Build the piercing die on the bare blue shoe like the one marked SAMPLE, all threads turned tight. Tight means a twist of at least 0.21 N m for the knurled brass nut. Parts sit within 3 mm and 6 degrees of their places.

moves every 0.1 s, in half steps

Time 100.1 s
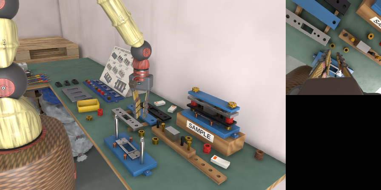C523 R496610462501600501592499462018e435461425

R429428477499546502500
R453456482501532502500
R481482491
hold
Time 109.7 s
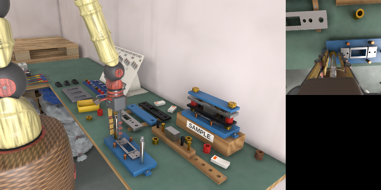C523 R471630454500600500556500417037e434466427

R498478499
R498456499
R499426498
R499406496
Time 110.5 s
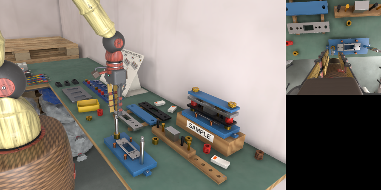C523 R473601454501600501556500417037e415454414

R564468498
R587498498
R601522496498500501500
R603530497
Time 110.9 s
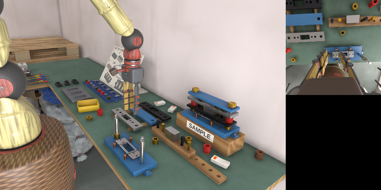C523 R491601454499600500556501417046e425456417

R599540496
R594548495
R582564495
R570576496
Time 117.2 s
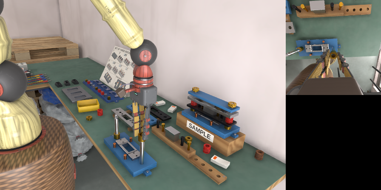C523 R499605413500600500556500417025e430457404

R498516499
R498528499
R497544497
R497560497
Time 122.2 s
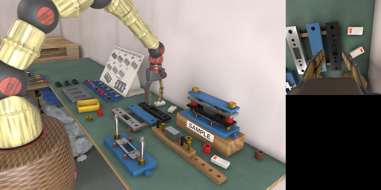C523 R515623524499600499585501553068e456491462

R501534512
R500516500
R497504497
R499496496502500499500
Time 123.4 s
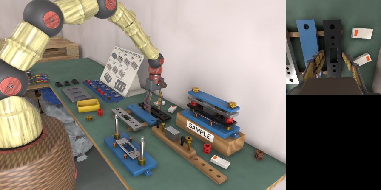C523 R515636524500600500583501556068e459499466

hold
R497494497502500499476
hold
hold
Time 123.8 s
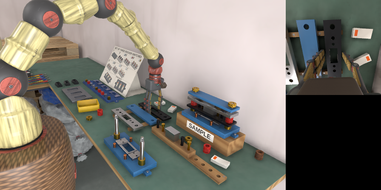C523 R515636524500600501583500556068e459498465

hold
hold
hold
hold
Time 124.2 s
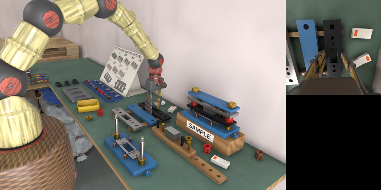C523 R515636525500600501583500556056e459498465

hold
hold
hold
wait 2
R498476494
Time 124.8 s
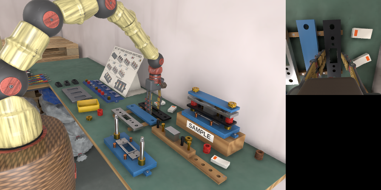C523 R515636524500600501583500556056e459498465

R497452490
R493418475
R485400454
R474400426
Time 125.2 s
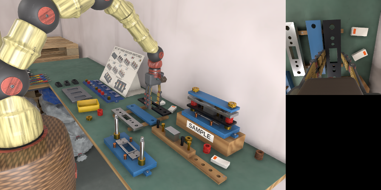C523 R514625520500600501583500556056e455489460

R469418409
R465440396
R464454392
R464460390
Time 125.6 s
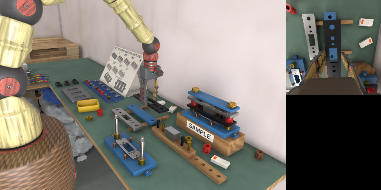C523 R507612500500600501583499556056e447474446

R462462390
R461462388
R461460386
R463460388
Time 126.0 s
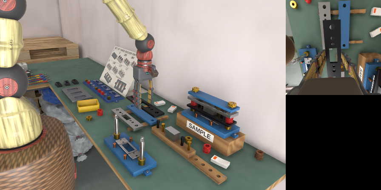C523 R500606478500600501583499556056e438464431

R463462388
R463464388
R463466388
R461470386
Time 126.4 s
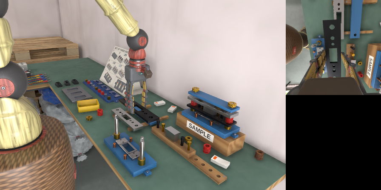C523 R492600456500600502583499556056e427457418

R461476388
R466488399
R473502416
R485516448
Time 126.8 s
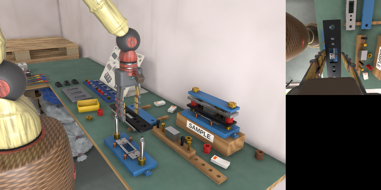C523 R485599436500600502583499556056e418453409

R493522475
R500514494
hold
hold
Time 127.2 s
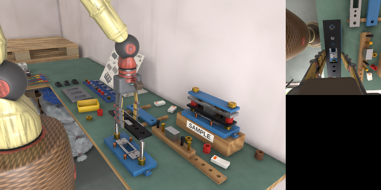C523 R485603434500600501583500556056e420454409

hold
hold
R499496498
R499502498
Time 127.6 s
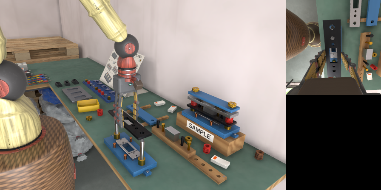C523 R485603433500600501583500556056e420454409

R499506498
R499508498
R498510499
R497510497
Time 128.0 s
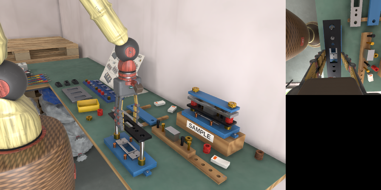C523 R485606434500600501583500556056e422455410

R497510497
R499510498
R499514498
R499522498
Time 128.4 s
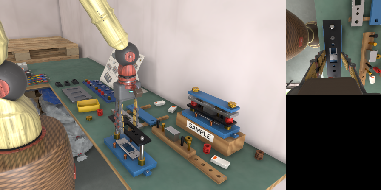C523 R485610434500600501583500556056e425457411

R497540497
R499554496
R499558498
R499554498
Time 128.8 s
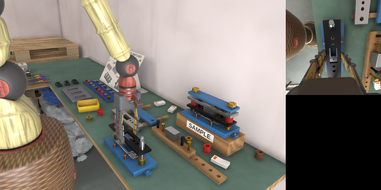C523 R485621434500600501583500556056e434462414

R498540499499500498500
R499524496
R497506497
hold
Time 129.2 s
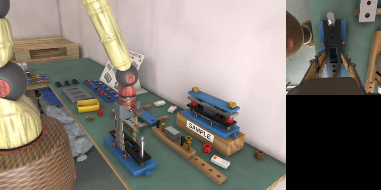C523 R485628434500600500583500556056e439466416

hold
hold
hold
R499498498500500500510
R499498498500500500508
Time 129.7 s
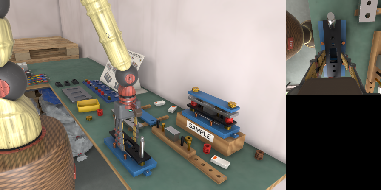C523 R485628433500600500583500556056e439466416

hold
hold
hold
hold
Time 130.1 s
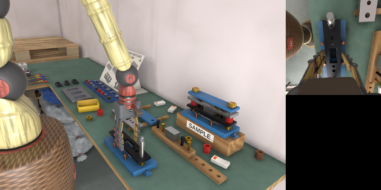C523 R485628434500600500583500556064e439466416

hold
hold
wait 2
R498476499
R496450501500500500483
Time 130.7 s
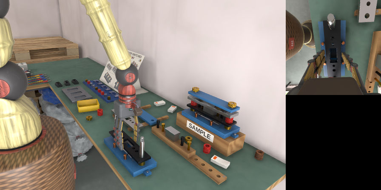C523 R485626434500600500583500556064e438465416

R493418506
R487398514
R480390533
R471398552
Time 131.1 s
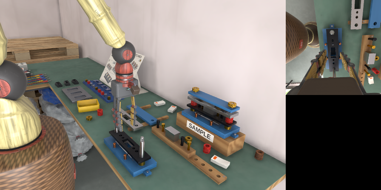C523 R482606439501600500583499556047e423456412

R461420574
R455444590
R448470601
R445490606
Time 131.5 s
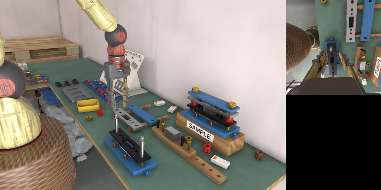C523 R473597457501600499583500556047e413453413

R443510606
R443520606
R443524604
R443526604
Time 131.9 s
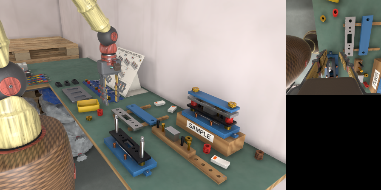C523 R462601478501600499583500556047e414455422

R445528604
R445530604
R445532604
R444536602
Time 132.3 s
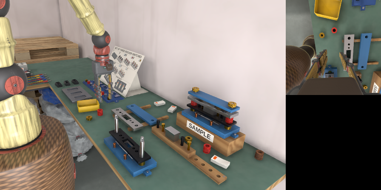C523 R451607499501600498583500556047e416459436

R448546599
R450554594
R460562576
R468564555
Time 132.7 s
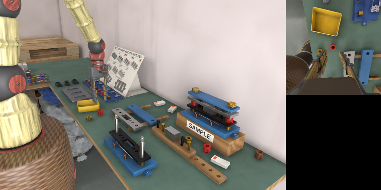C523 R442619517501600498583500556047e417467452

R481556528
R491540511
R498520499
R499506498
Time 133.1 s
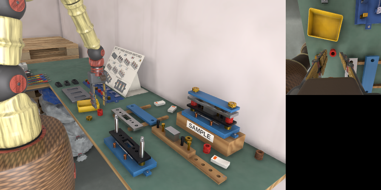C523 R441626519500600499583500556047e418473459

R499498498502500501500
hold
hold
hold
R500508492
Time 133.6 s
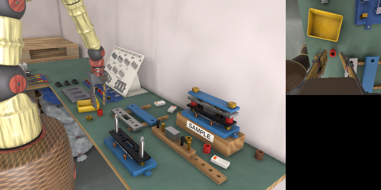C523 R441626519500600500583500556047e418473459

R500520487
R500532487
R500534492
R499532496
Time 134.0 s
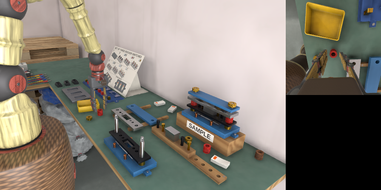C523 R441632518500600500583500556047e419476462

R499524498
hold
R499500498
hold
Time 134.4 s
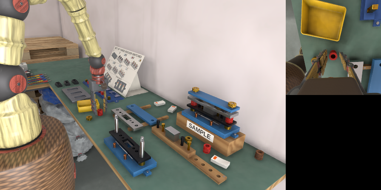C523 R441636518500600500583500556047e420478464

R499496496500502500471
hold
hold
hold
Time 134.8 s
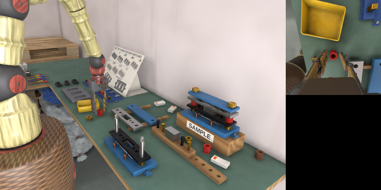C523 R441636518500600500583500555047e420478464

hold
hold
hold
hold
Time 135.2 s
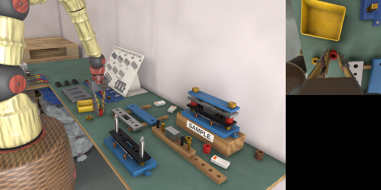C523 R441636518500600500583500555028e420478464

hold
hold
hold
hold
R499476496
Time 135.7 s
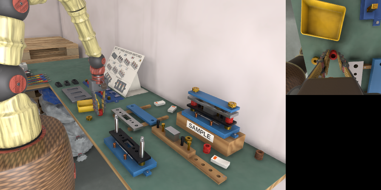C523 R441636518500600500583500555027e420478464

R501454489
R512426471
R522412446
R533410428
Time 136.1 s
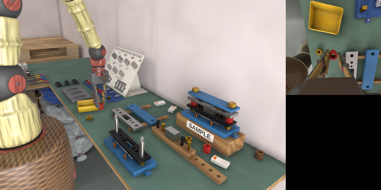C523 R444621511500600501583500555027e418470454

R537420414
R541432407
R542438402
R544444400
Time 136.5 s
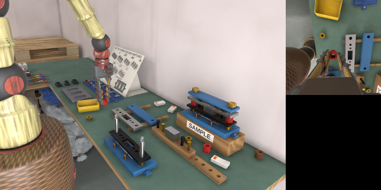C523 R453608493499600501583500555027e417460436

R545448397
R546450395
R546454393
R548458392
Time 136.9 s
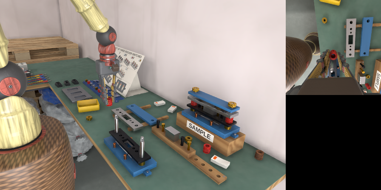C523 R462599472499600501583500555027e413454420

R546464395
R541478407
R534496423
R521514450
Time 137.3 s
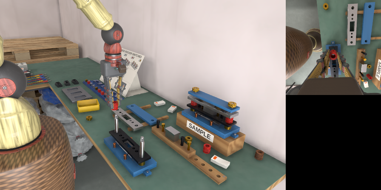C523 R470596456499600501583500555027e411452412

R510524476
R502518491
R499506496499498498500
hold
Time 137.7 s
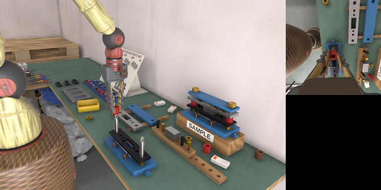C523 R471599454500600500583500556027e413453413

hold
hold
R501498498
R503502497
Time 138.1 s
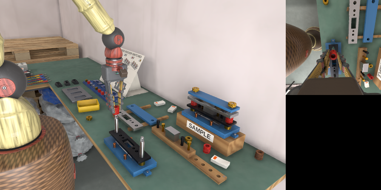C523 R471599454500600500583500556027e413453413

R501508498
R499512496
R499514496
R499514496
